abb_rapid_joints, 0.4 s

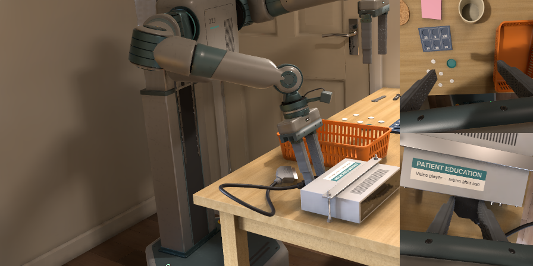R joints 98 61 -114 92 -97 61 -141, 667 -476 41, 26 -3 -96, -8 -100 0, 46. L joints 100 7 -82 70 -84 102 -116, 667 -22 260, 0 0 -100, 0 -100 0, 128. Torso joints 656. Camera 1200 -1677 594, -56 77 -30, 82 56 -10
T_ROB_R: MoveAbsJ [97.6,61.3,-113.7,92.4,-97.2,60.6,-141.5], vmax, fine, tool0;
T_ROB_R: g_MoveTo 46.1;
T_ROB_L: MoveAbsJ [99.8,7.2,-82.3,69.8,-83.9,101.7,-116.0], vmax, fine, tool0;
T_ROB_L: g_MoveTo 128.0;
Set_torso [656.1];

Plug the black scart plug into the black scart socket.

T_ROB_R: MoveAbsJ [97.7,61.4,-113.5,92.5,-96.6,61.2,-142.3], vmax, fine, tool0;
T_ROB_R: g_MoveTo 36.5;
T_ROB_L: MoveAbsJ [99.8,7.2,-82.3,70.0,-83.8,101.7,-115.9], vmax, fine, tool0;
